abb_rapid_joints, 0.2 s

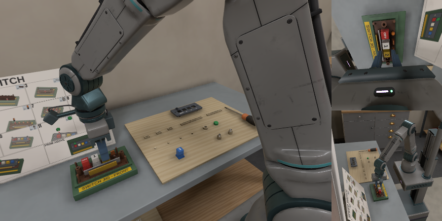R joints -40 18 -5 109 2 53 -56, 438 263 924, 0 0 -100, 100 0 0, 26. Torso joints 431. Camera 14 280 1270, 77 -41 -49, -49 -87 -4
MoveAbsJ [-39.8,18.3,-5.4,109.1,1.8,52.7,-56.3], vmax, fine, tool0;
g_MoveTo 26.1;
Set_torso [431.2];

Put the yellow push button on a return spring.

MoveAbsJ [-39.7,18.3,-5.4,109.1,1.8,52.6,-56.3], vmax, fine, tool0;
g_MoveTo 31.8;
